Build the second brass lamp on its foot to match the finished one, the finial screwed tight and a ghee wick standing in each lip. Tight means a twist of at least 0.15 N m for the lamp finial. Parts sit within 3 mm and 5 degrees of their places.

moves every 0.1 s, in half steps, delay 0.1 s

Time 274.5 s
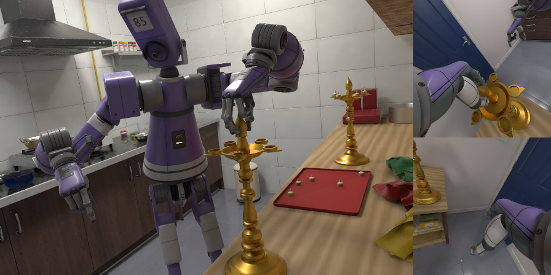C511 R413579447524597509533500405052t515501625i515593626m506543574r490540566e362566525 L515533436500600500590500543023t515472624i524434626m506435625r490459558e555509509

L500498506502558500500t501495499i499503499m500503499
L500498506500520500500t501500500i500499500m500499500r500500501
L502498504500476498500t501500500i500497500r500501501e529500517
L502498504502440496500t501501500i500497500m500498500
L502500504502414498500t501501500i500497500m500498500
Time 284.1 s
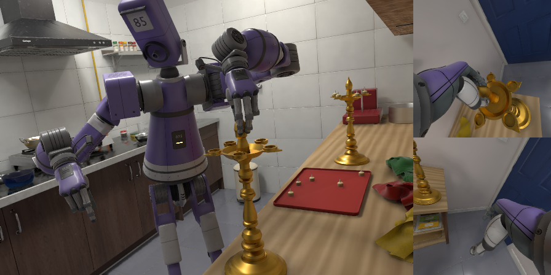C511 R413579447524597509533500405052t515501625i515593626m506543574r490540566e362566525 L516533437501600501496499600024t515473624i524433626m506435625r490460562e563499517

L498500502500610502500t502488497r500500497
L498500504502610502500
L498500506502612502500r500499497
L498498506502610502500
L498498508502598502500
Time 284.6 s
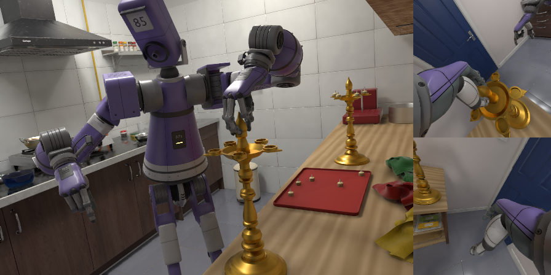C511 R413579447524597509533500405052t515501625i515593626m506543574r490540566e362566525 L516533436501600500580500560023t514472624i524433626m506435625r490459558e561507514

L498498508502574500500t503488497r500499499
L498498510502542500500
hold
Lr500499499
hold
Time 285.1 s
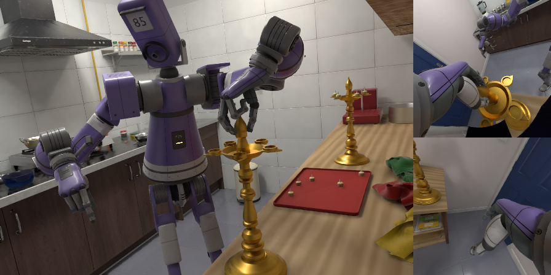C511 R413579447524597509533500405052t515501625i515593626m506543574r490540566e362566525 L515533436499600499599501510023t514473624i524434626m506435625r490458556e548506504

Lt502492498i499506498m500504498
L502498508t500499500i500501500m500501500r500501501
L502498508502486498500t500501500i500499500m500499500e520498513
L502498506502456498500t500502500i500499500m500499500e549502534
L502500504500426500500t501502500i500498500m500498500
L502500504500404500500t501502500i500497500m500498500
